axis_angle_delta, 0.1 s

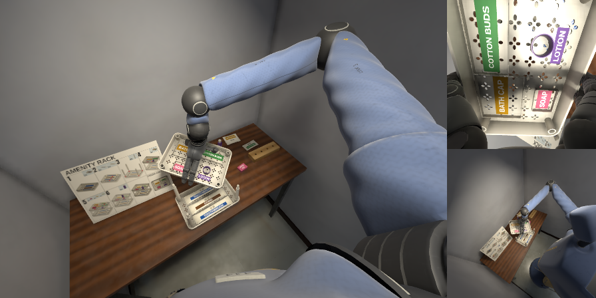R 654 -36 259, 27 10 -96, -84 51 -19, 152, tips 0 -115 160, 15 113 163, -15 114 163. Base. Head -15 47. Camera 135 -27 875, 66 -18 -73, -27 -96 0

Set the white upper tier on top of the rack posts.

position: -3.0 0.4 -1.1; rotation: -0.30 0.25 0.92 16.1; thumb: 0.0 1.6 0.9; index: 0.0 -1.4 0.8; middle: 0.0 -1.1 0.7
base: 0.0 0.0 0.0
head: 0.1 0.0
